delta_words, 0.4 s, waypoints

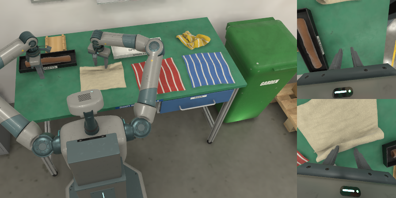R -245 1298 1250, -3 99 14, -96 -7 29, 60. L -561 1215 1078, 0 100 0, 24 0 -97, 32. Base. Camera 2195, 4 80 60, 100 -5 0

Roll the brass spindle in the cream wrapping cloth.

R right 3 down 6 near 13 tipleft 1 open 1 L right 0
